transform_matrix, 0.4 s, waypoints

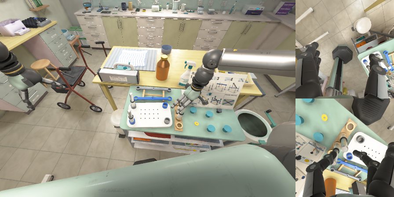R 445 -315 218, -2 5 -100, -38 92 5, 42, tips 0 -31 145, 23 103 129, 0 29 147, -23 102 130. L 517 428 366, -1 0 -100, 65 -76 -1, 126, tips 0 76 145, 23 -74 147, 0 -74 147, -23 -74 147. Base. Camera 128 -12 764, 59 -10 -80, -16 -99 0
right matrix: -0.924 -0.381 -0.021 0.445 -0.381 0.923 0.047 -0.315 0.001 0.052 -0.999 0.218; gripper: 0.042; thumb: 0.000 -0.031 0.145; index: 0.023 0.103 0.129; middle: 0.000 0.029 0.147; ring: -0.023 0.102 0.130
left matrix: 0.757 0.654 -0.005 0.517 0.654 -0.757 0.004 0.428 -0.002 -0.006 -1.000 0.366; gripper: 0.126; thumb: 0.000 0.076 0.145; index: 0.023 -0.074 0.147; middle: 0.000 -0.074 0.147; ring: -0.023 -0.074 0.147
base: 0.000 0.000 0.000

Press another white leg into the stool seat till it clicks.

right matrix: -0.925 -0.380 -0.021 0.446 -0.381 0.924 0.045 -0.314 0.002 0.050 -0.999 0.208; thumb: 0.000 -0.032 0.145; index: 0.023 0.102 0.129
left matrix: 0.757 0.654 -0.005 0.517 0.654 -0.757 0.003 0.429 -0.002 -0.006 -1.000 0.365
